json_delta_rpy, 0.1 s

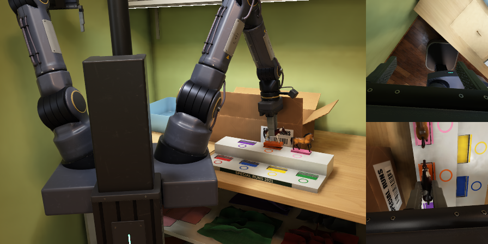R 262 -486 115, -6 -8 -99, -80 60 0, 17. L 458 264 504, 0 0 -100, 0 -100 0, 110. Base. Camera -997 -123 565, 95 -3 -30, -4 -100 -4

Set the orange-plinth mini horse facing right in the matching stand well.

{"right": {"position": {"x": 0.3, "y": 0.7, "z": -2.3}, "rotation": {"roll": 0.2, "pitch": 0.0, "yaw": 0.0}, "grip": 0.11}}
